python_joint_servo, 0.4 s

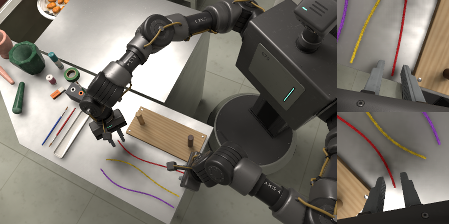R joints 111 7 -121 43 -67 48 -135, 702 -137 897, 7 34 -94, 100 -2 6, 27. L joints 112 23 -96 101 -70 11 -61, 564 90 894, 21 -27 -94, -79 -61 0, 30. Torso joints 538. Base. Camera 645 223 1792, -16 -36 -92, -84 53 -6
right.servo_j([1.938, 0.118, -2.107, 0.747, -1.175, 0.835, -2.358])
right.gripper.move(0.027)
left.servo_j([1.950, 0.409, -1.679, 1.759, -1.228, 0.189, -1.060])
left.gripper.move(0.030)
torso.move(0.538)
base.move(0.000, 0.000, 0.000)

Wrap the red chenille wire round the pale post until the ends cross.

right.servo_j([1.931, 0.111, -2.123, 0.732, -1.169, 0.850, -2.364])
left.servo_j([1.946, 0.406, -1.680, 1.760, -1.227, 0.185, -1.057])
